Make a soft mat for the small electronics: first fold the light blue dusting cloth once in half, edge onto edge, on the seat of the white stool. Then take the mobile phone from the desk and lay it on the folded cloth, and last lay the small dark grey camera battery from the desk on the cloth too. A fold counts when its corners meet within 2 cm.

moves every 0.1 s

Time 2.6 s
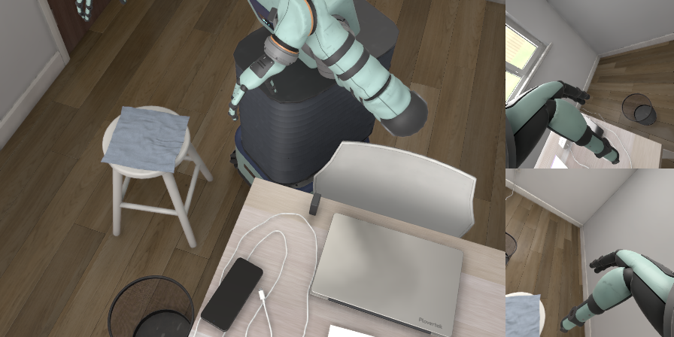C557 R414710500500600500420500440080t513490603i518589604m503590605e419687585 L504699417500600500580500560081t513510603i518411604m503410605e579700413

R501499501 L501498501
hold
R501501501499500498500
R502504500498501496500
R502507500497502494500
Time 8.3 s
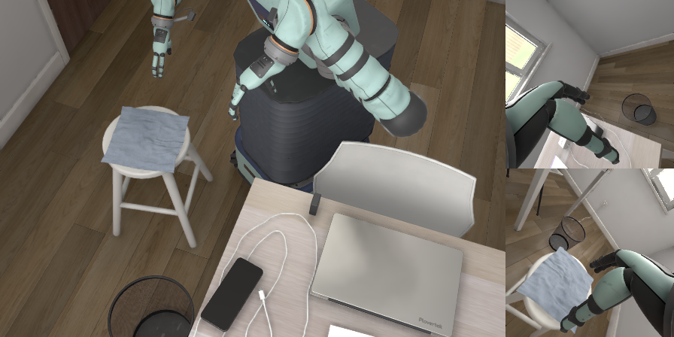C557 R433790536492600504475502403080t513490603i518589604m503590605e429706618 L504699417500600500580500560081t513510603i518411604m503410605e579700413

R462498534504510510500e517501526
R464501538504511509500e519509529
R468504537504511508500e520518530
R476510532502511505500e519529528
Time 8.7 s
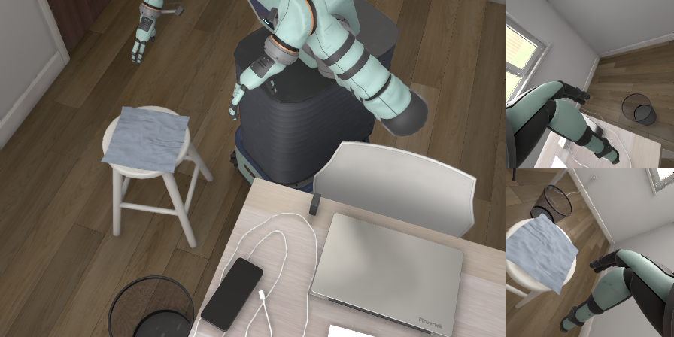C557 R418791550481598510462503408080t513490603i518589604m503590605e438710632 L504699417500600500580500560081t513510603i518411604m503410605e579700413

R487517525501510501500e517540525
R498523513499506497500e513548518
R508529498498502494500e508553508
R517531483497498493500e501556497
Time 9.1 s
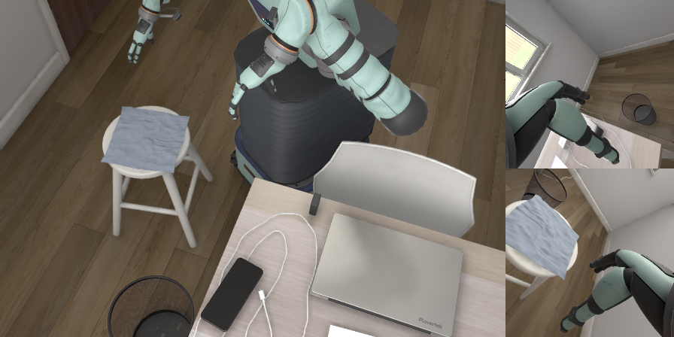C557 R414802557485598512451503413080t513490603i518589604m503590605e445731640 L504698418500600500580500560081t513510603i518411604m503410605e579700413

R524530470496493492500e497556488
R530526461495489492500e494553481
R533520457495487493500
R533514458496487494500
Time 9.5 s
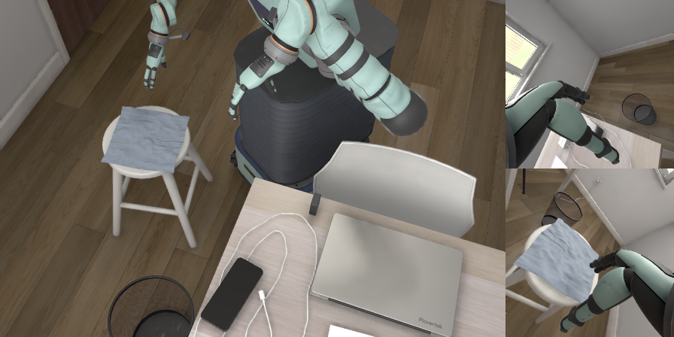C557 R427814541495600505465503406080t513490603i518589604m503590605e443754633 L504699418500600500580500560081t513510603i518411604m503410605e579700413

R530509463496487495500
R525505471497489496500
R517501481498492498500e492512484
R509500491499496499500e494504491
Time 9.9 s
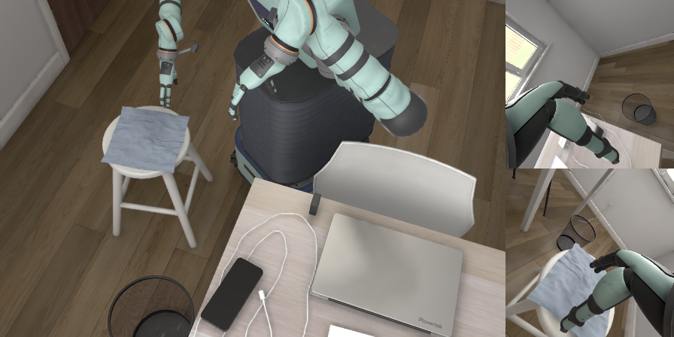C557 R438818528499600501481500402080t513490603i518589604m503590605e440765624 L504699417500600500580500560081t513510603i518411604m503410605e579700413

hold
hold
hold
hold
R501498501
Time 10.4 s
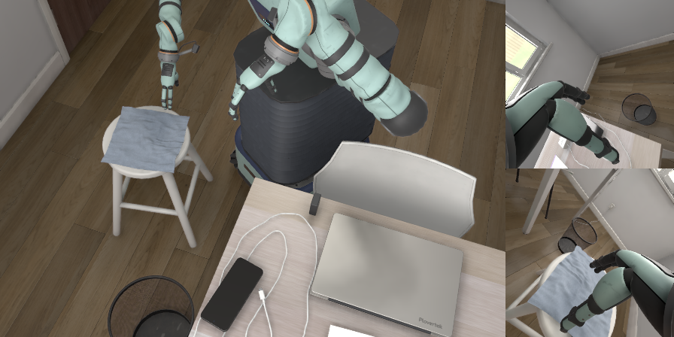C557 R438818527500600500482500402080t513490603i518589604m503590605e439765623 L504699417500600500580500560081t513510603i518411604m503410605e579700413

R501497501
hold
R500498501
hold
hold
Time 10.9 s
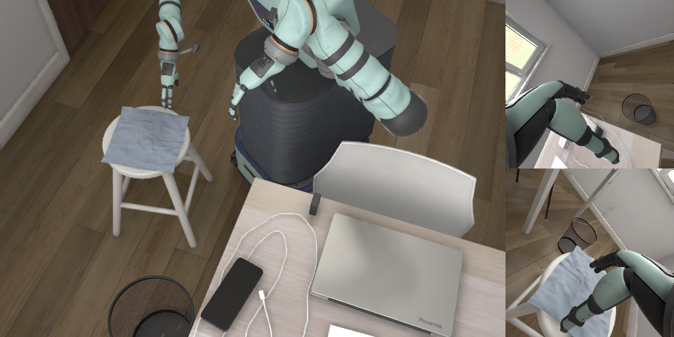C557 R438817527500600500482500402080t513490603i518589604m503590605e439764623 L504699417500600500580500560081t513510603i518411604m503410605e579700413

R501505501t500504501i500496501m500496500
R501511501t500510501i500490501m500490500
R501513500t500511501i500487501m500488500
R501512500t500512500i500488500m500488500
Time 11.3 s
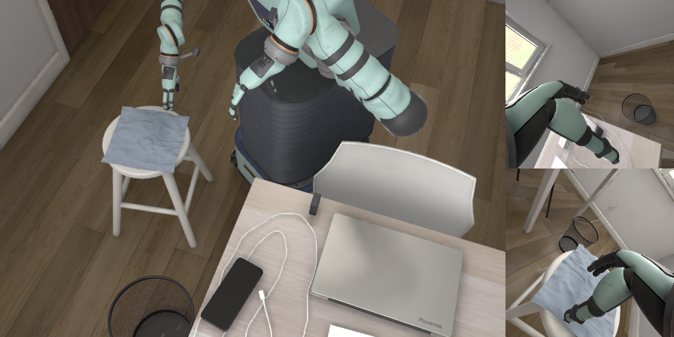C557 R439823527500600500481500402065t513500605i518577606m503579605e441767623 L504699417500600500580500560081t513510603i518411604m503410605e579700413

R500513501t500511500i500489500m500488500
R501513501t500511500i500489500m500488500
R501513501t500512500i500489500m500488500
R501511500t500511500i500488500m500488500
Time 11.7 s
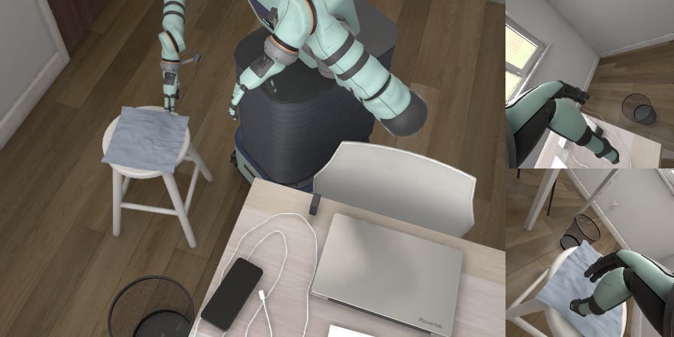C557 R439829527500600500482500402037t513514605i518563606m503564605e443770623 L504699417500600500580500560081t513510603i518411604m503410605e579700413

R501506500t500510500i500494500m500492500
Rt500503500i500494500m500495500
Rt500504500m500497500
Rt500503499i500496499
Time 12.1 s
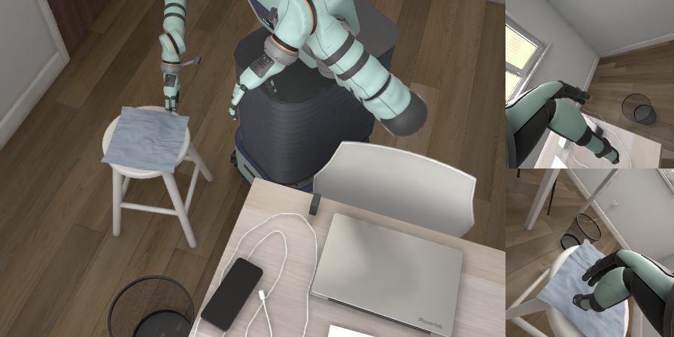C557 R439830527500600500482500402023t513520605i518556606m504557605e444771622 L504699417500600500580500560081t513510603i518411604m503410605e579700413

R500499501t500502500i500499500 L500499501
R500506501500500499500t500502500m500499500e497506499 L499506500e498505499
R501516501i500501500e494515499 L498516499500500499500e497515498
R501522501e493523499 L498523498e494524496
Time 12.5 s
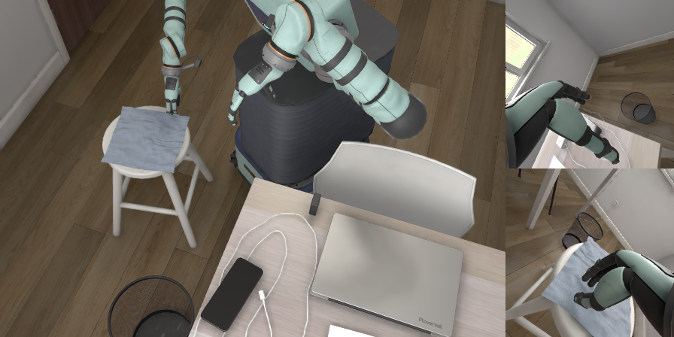C557 R439836528501600500482501402020t513523605i518555605m504556605e443774622 L503704417501600500580499560081t513510603i518411604m503410605e579702413

R500522500e493525499 L499523498501500500500e493528495
R500518500e493524499 L502518501e492528494
R500510500e492519500 L505509503499500501500e489524493
R500500500499500501500 L505499504
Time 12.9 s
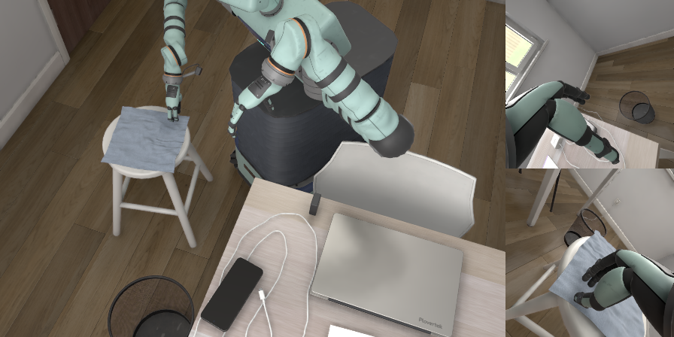C557 R439843528501600500481501402020t513523605i518555605m504556605e440784623 L503712417501600500580499560081t513510603i518411604m503410605e576714410

L504495504
hold
L501499501500500500500
R500500500 L499500499
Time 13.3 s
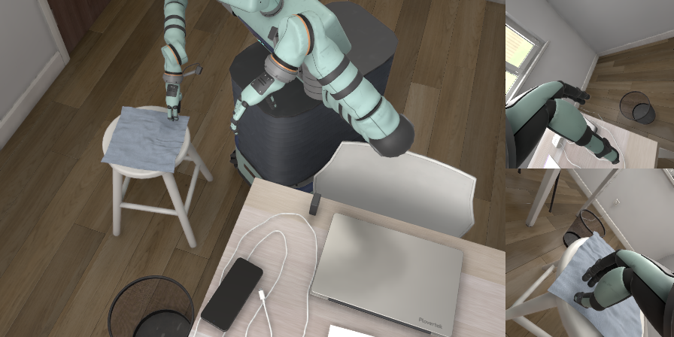C557 R439842528500600500482500402020t513523605i518556605m504556605e440784623 L504711418500600500580500560081t513510603i518411604m503410605e575714410

hold
R500501500
R501503500
R501505499500499500500
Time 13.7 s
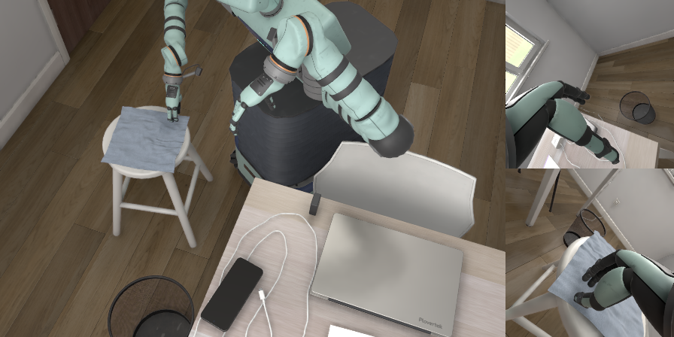C557 R439843527500600500482500402020t513523605i518555605m504556605e440784623 L504711417500600500580500560081t513510603i518411604m503410605e575715410

R501505499
R500504500
R500504500
R501504500
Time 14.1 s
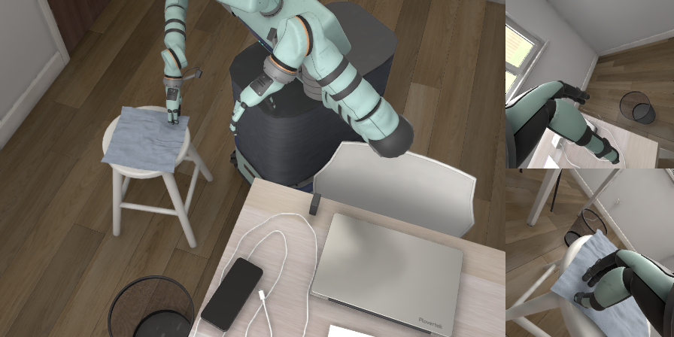C557 R439846527500600500482500402020t513523605i518556605m504556605e441786622 L504711417500600500580500560081t513510603i518411604m503410605e575715410

R501505500
R500505501
R500504501
R501504501
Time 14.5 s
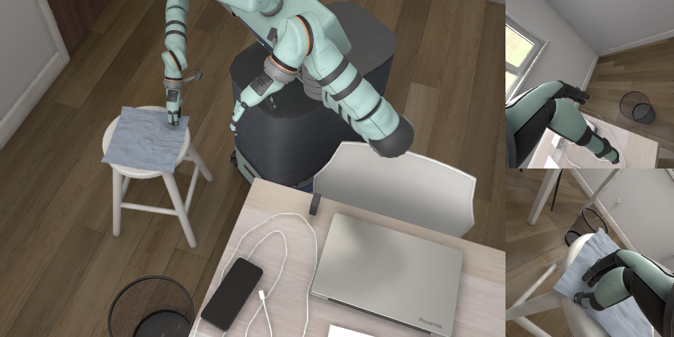C557 R439848527500600500482500402020t513523605i518555605m504555605e441787622 L504711417500600500580500560081t513510603i518411604m503410605e575715410

R500499500
R500498501
hold
hold
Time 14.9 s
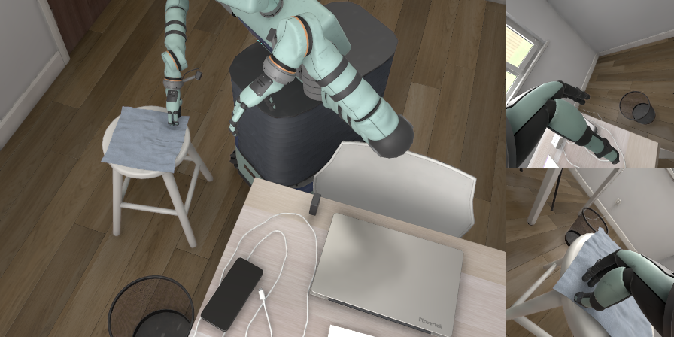C557 R438848527500600500482500402019t513523604i518555605m504555605e441786622 L504711417500600500580500560081t513510603i518411604m503410605e575715410

R501499500
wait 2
R500500501
R500501501
Rt500499500
R501501500
hold
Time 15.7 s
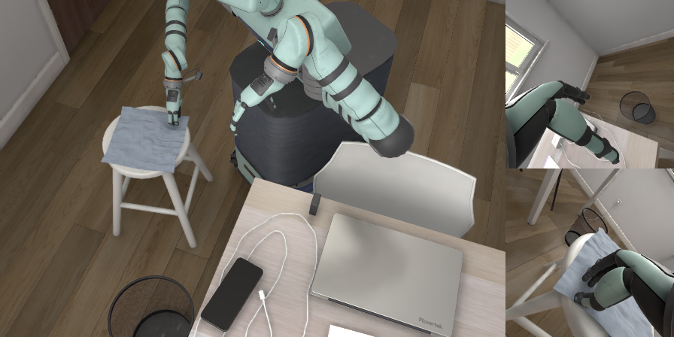C557 R439848527500600500482500402019t513523604i518555605m504555605e441787621 L504711417500600500580500560081t513510603i518411604m503410605e575715410

Rm500501500
Rt500504500i500497500m500496500
R500501501t500505500i500496500
Ri500496500m500495500
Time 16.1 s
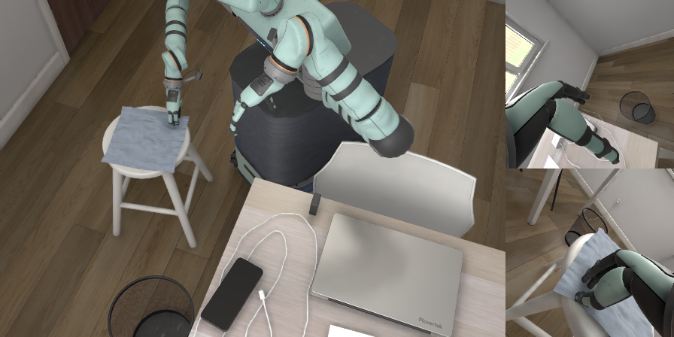C557 R439848527500600500482500402014t512525605i518552605m504552605e441787621 L504711417500600500580500560081t513510603i518411604m503410605e575715410

R500502501t500505500i500495500m500495500
Rt500505500i500495500m500495500
Rt500505500i500495500m500495500
Rt501506500i500495500m500495500
